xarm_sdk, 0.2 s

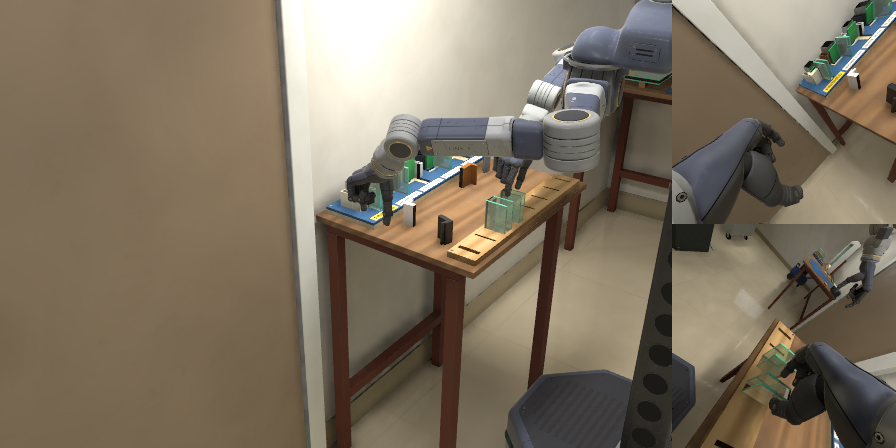R 291 106 102, 10 0 -100, 0 100 0, 20, tips 15 22 125, 15 71 126, 6 43 74, -10 40 66, -21 39 60. L 389 539 180, 0 0 -100, -96 26 0, 43, tips 15 -7 125, 15 -86 125, 6 -43 74, -10 -40 66, -21 -39 59. Base. Camera -464 1627 880, 59 -66 -46, -76 -65 -3
right.set_servo_cartesian([290.7, 106.5, 101.6, 179.8, 5.6, -179.8])
right.set_gripper_position(181)
right.move_thumb(15.3, 21.9, 124.6)
right.move_index(15.2, 71.5, 125.6)
right.move_middle(5.8, 43.2, 73.9)
right.move_ring(-10.0, 40.2, 66.4)
right.move_little(-21.4, 39.1, 59.8)
left.set_servo_cartesian([389.5, 538.8, 179.8, -179.9, 0.1, -105.3])
left.set_gripper_position(384)
left.move_thumb(14.9, -6.5, 124.5)
left.move_index(15.3, -86.5, 125.1)
left.move_middle(6.2, -43.3, 74.3)
left.move_ring(-9.9, -39.8, 65.5)
left.move_little(-21.1, -39.3, 59.5)
base.move(0.0, 0.0, 0.0)

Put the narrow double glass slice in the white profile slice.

right.set_servo_cartesian([290.9, 106.1, 87.2, 179.8, 5.7, -179.9])
right.set_gripper_position(116)
right.move_thumb(15.3, 27.9, 124.6)
right.move_index(15.2, 66.0, 125.6)
right.move_middle(5.7, 43.2, 74.0)
right.move_ring(-10.2, 40.1, 65.8)
right.move_little(-20.7, 38.6, 59.3)
left.set_servo_cartesian([389.6, 538.9, 179.8, -179.9, 0.1, -105.3])
left.set_gripper_position(385)
left.move_thumb(14.9, -6.6, 124.5)
left.move_index(14.6, -87.4, 125.9)
left.move_middle(6.2, -43.3, 74.4)
left.move_ring(-10.0, -39.9, 65.7)
left.move_little(-21.0, -39.7, 58.8)
base.move(-0.1, 0.1, 0.0)
